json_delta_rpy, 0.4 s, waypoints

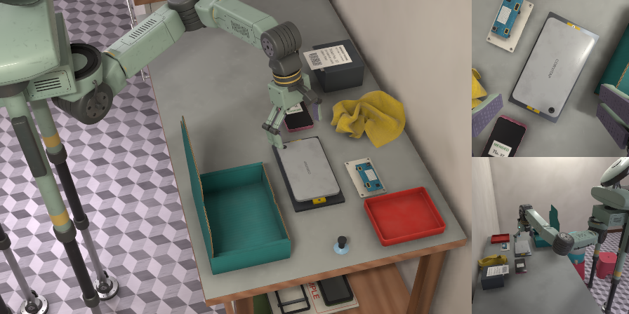R 704 -191 108, 10 -22 -97, -91 -41 0, 120. Base. Camera 329 -1313 1303, 13 67 -73, 97 -24 -5

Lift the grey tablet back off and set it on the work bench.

{"arm": {"position": {"x": 14.6, "y": 17.7, "z": -53.5}, "rotation": {"roll": 12.6, "pitch": 5.6, "yaw": -24.8}}}
